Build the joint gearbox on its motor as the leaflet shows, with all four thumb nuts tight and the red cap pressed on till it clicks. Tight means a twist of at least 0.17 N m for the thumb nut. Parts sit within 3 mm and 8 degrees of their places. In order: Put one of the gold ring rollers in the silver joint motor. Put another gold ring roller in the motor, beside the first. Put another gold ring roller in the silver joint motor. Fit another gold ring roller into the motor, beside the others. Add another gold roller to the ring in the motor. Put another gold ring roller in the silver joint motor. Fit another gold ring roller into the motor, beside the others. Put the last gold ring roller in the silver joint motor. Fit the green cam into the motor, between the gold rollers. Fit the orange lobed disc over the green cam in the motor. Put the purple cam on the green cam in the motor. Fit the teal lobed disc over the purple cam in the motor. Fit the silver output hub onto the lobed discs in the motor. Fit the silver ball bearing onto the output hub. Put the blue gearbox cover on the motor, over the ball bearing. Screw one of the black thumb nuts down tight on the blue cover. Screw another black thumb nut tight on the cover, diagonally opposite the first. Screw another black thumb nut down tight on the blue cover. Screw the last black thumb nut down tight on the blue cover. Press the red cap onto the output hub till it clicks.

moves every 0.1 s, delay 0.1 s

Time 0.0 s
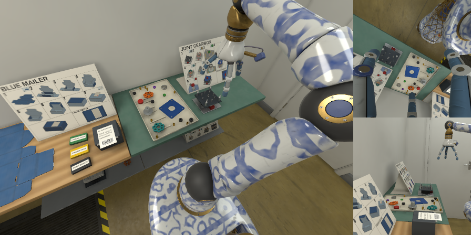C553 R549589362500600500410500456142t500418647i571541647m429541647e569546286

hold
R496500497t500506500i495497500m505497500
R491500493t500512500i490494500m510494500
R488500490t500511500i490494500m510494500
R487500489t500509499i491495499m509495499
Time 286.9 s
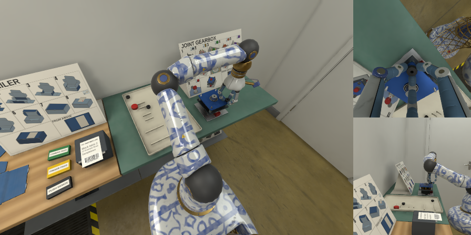C553 R569630375500600501441501419024t500479647i517509647m483511647e495580345

R500499500500446500500e501483491
R500499499500447500500t500499500i501501500m499500500
R500500500500447500500m499500500
R500500500500446500500i500501500e504481489
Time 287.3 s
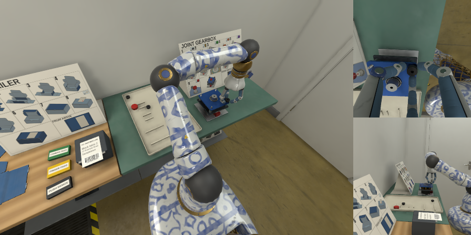C553 R569630375500600500519500402029t500477647i520510647m481512647e496572341

R500499500500447500500
R500499500500447499500
R501499500500446499500e506482487
R500500500500446500500
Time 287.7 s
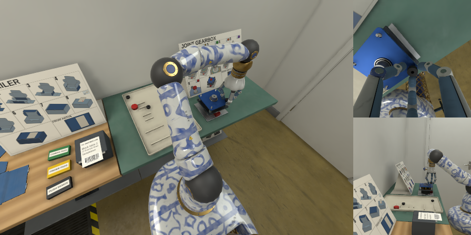C553 R570630375500600500579500438029t500477647i520511647m480512647e498566337

R500500500500447500500e510482487
R500499499500447500500
R500499500500446500500
R500499500500447500500e513484487
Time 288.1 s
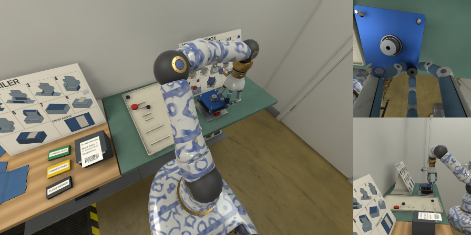C553 R570630375500600501597500525029t500477647i520511647m480512647e504555329

R500500500500446500500
R500500500500446500500
R500499500500446500500e514487488
R500499500500446500500
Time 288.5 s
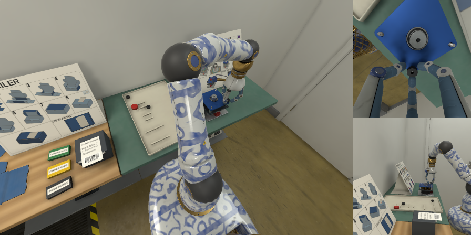C553 R570630375500600501557499582029t500477647i520511647m480512647e509550324

R500500500500447500500
R500500500500447500500
R500499500500447500500e512493491
R500499500500447500500
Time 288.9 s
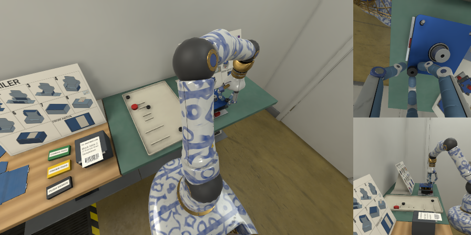C553 R570630375500600501469499595029t500477647i520511647m480512647e516545318

R500500500500446500500
R500500500500446500500
R500500500500447499500
R500500500500446499500e508497494
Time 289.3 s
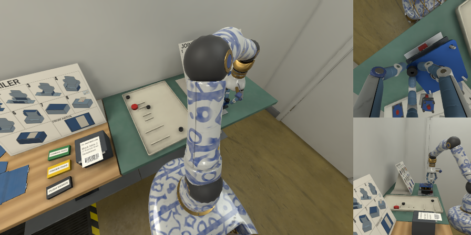C553 R570630375500600500409500542029t500477647i520511647m480512647e522542315

R500499500500447500500
R500499500500447500500
R500500499500448500500
R500500499500459500500
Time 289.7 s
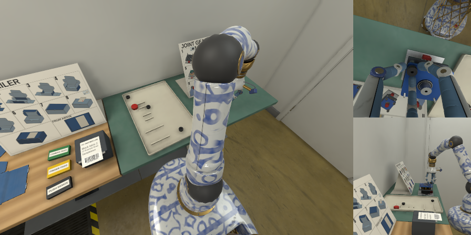C553 R570630375501600501407501463029t500477647i520511647m480512647e526541312

R500500500500472500500
R500500500500487500500
R500500500500496500500
hold
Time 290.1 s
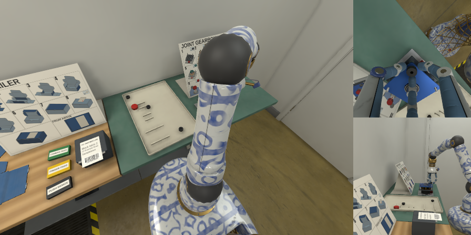C553 R570630375501600500425501433029t500477647i520511647m480512647e527541311

hold
hold
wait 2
R500499500500503500500t500506500i495497500m505497500
R499499500500507500500
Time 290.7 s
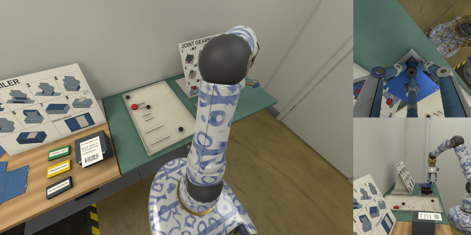C553 R570630375501600500425501434029t500477647i520511647m481512647e527541312

R499499500500514500500t500506500i495497500m505497500e495501503
R500500500500522500500t500501499i495497499m505497499
R500500500500535500500t500504498i497499498m502498498
R500500500500548500500t500507497i493497497m506495497
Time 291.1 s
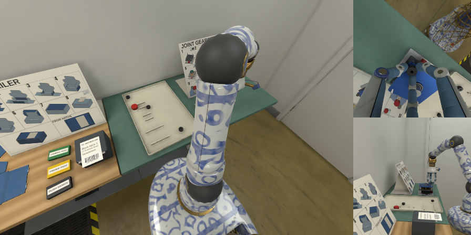C553 R570630375501600500413501450020t500481648i516508647m485510647e526541312

R500500500500552500500t500511496i489495495m510493495
R500500500500553500500t500511495i488494494m511492494e489504506
R500500500500554500500i488494494
R499499500500554500500
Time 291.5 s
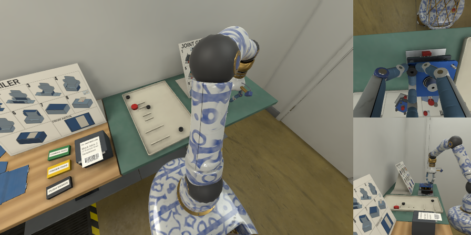C553 R570630375501600501406500533018t500483647i515508647m485509647e521543315

R499499500500554500500e487505508
R500500500500554500500
R500500500500554500500
R500499499500553500500e486508510
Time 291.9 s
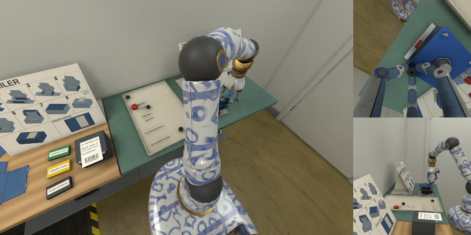C553 R570630375501600500451500587018t500483647i514508647m485509647e517544318

R500499499500553500500
R500500500500554500500
R500500500500554500500e484512513
R499499499500553500500
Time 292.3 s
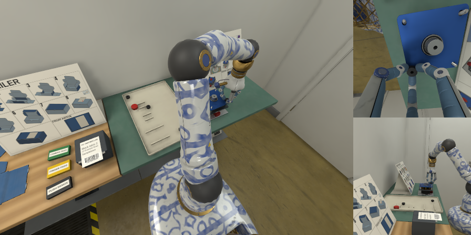C553 R570630375500600500530500595018t500483647i515508647m485509647e511548322

R499499499500553500500e484515513
R500500499500554500500
R500500500500553500500
R500499500501553500500e487518515
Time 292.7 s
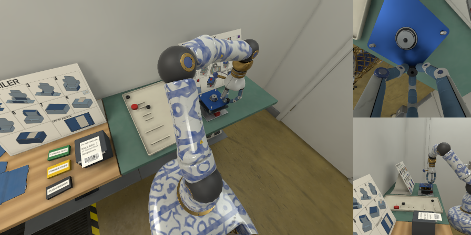C553 R570630375500600500594500534018t500483646i515509647m485510647e503556330

R500500500500554500500
R500500499500554500500
R500499499500553500500e490519513
R499499500500553500500
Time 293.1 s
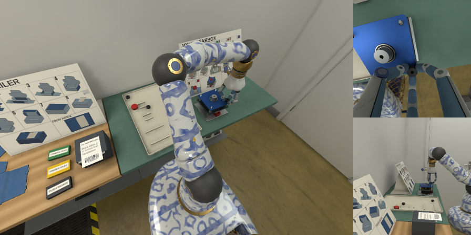C553 R570630375500600501589500454018t500483647i515509647m486509647e498565336

R499500500500553500500
R500500499500553500500t500508497m511492494e494520513
R500500500500553500500
R500500500500554500500t500509496i487493493e496521512
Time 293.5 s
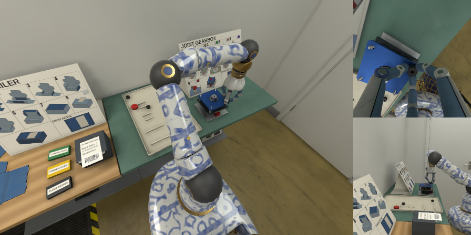C553 R570630375500600500529500404018t500483647i515508647m486509646e495573341

R500499499500554500500
R500500500500554500500e499519510
R500500500500554500500
R499500500500552500500e500517508
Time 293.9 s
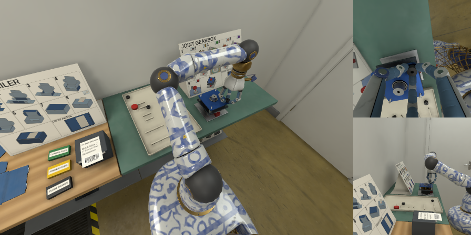C553 R570630375501600500450501414018t500483647i515508647m486509646e495582346

R499500500500541500500
R500499500500527501500
R500499500500514501500
hold
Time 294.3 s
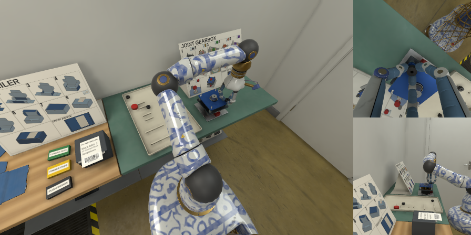C553 R569630375500600500412500452018t500482647i515507647m486509646e495585347

Ri487495493m510492494
R500500500500500500500
Rt500507497i490496495m507494496
R500499500500497500500t500502499i497498499m503498499
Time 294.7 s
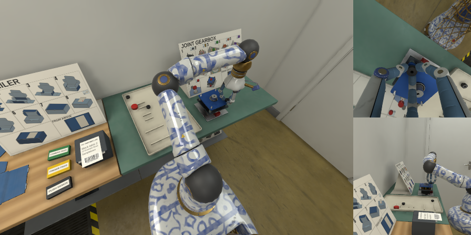C553 R569630375500600500412500453018t500482647i515508646m486509646e495585348

R500499500500493500500t500499500i501500500m500501500e499501500
R500500500500486500500t500499500i501500500m499501500
R500500500500478500500t500498500i502500500m499501500
R500500499500465500500t500498500i502501500m498501500
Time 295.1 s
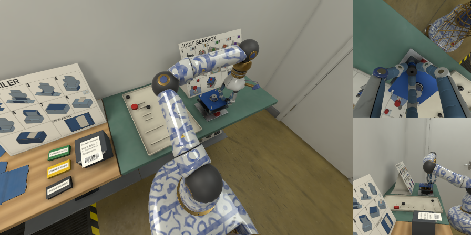C553 R569630375500600500420500440022t500481647i517509647m484510647e495584347

R500499499500453500500t500496500i503501500m497502500e499486493
R499499500500447500500
R500500500500446500500t500499500
R500500500500447500500i500501500e502483490
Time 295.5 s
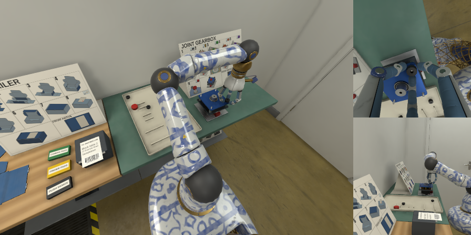C553 R569630375500600500469500405028t500477647i519510647m482511647e495579344

R500499500500446500500m499500500
R500499500500446500500e503482489
R500499500501446500500
R500500500500446500500
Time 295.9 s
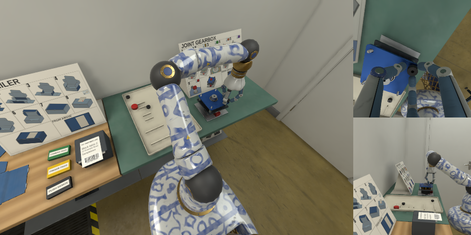C553 R570630375500600500557500418029t500477647i519511647m481511647e497568338

R500500500500447500500e506482488
R500499500500447500500
R500499500500446500500
R500499500500446500500e510482486
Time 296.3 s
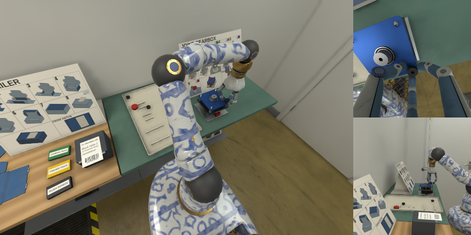C553 R569631375500600500597500474029t500477647i519511647m481511647e500562334

R501500500500447500500
R500500500500446500500
R500499500501446500500e513484485
R500499500500447500500
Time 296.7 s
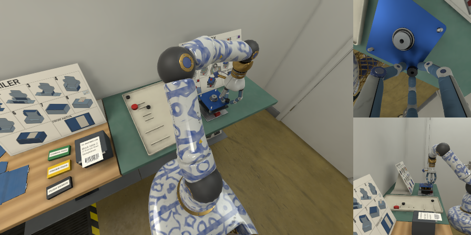C553 R570631375500600500579500562029t500477647i519511647m481511647e507552326

R500500500500446500500
R500500500500446500500e514488487
R500499499500446500500
R500499500500447500500
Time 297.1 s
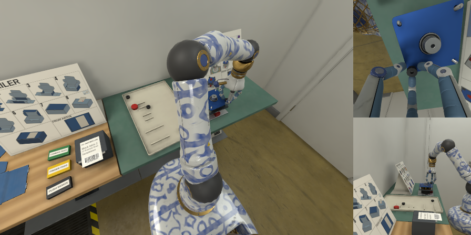C553 R570630375500600500508500600029t500477647i519511647m481511647e513547321

R501499500500447500500e512492491
R500500500500446500500
R499500500500447500500
R500500500500447500500
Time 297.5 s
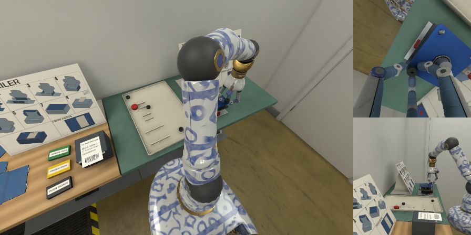C553 R570631375500600500433500575029t500477647i519511647m481511647e520543316

R500500500500447500500e509496493
R500500500500446500500
R500500500500446500500
R501499500500447500500
